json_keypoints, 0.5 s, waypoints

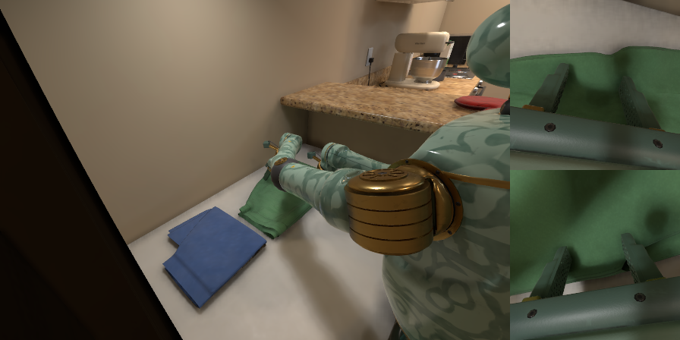R 547 56 29, 33 15 -93, 40 -92 -1, 60. L 738 149 31, 45 22 -86, 42 -91 -1, 60. Base. Camera -73 493 591, 81 -27 -52, -35 -94 -6
{"right": {"points": [506.9, 38.0, 140.4, 530.5, 92.9, 28.9, 562.6, 19.6, 28.4]}, "left": {"points": [684.3, 122.1, 135.3, 755.2, 112.6, 31.1, 721.6, 184.7, 31.9]}, "base": [0.0, 0.0, 0.000]}

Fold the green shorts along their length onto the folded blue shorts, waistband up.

{"right": {"points": [506.8, 37.7, 131.4, 530.4, 92.8, 20.0, 562.6, 19.5, 19.4]}, "left": {"points": [683.4, 121.3, 125.1, 754.4, 111.7, 20.9, 720.7, 183.8, 21.8]}}
